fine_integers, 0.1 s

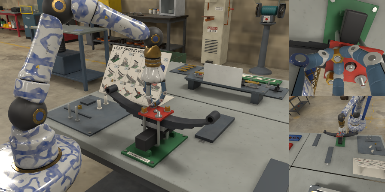R 461 -189 1029, -1 0 -100, -31 -95 1, 12, tips 0 -13 146, 14 5 146, -10 10 146. Base. Camera -306 -750 1441, 73 57 -38, 61 -79 -2
46119,-18912,102939,30991,-4872,-100,1221,0,-1336,14622,1432,491,14626,-994,959,14589,0,0,0

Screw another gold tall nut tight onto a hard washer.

46199,-18984,103119,30267,-8074,2,4108,0,2264,11822,-2968,-1509,10227,2705,-1841,10389,-1,1,0
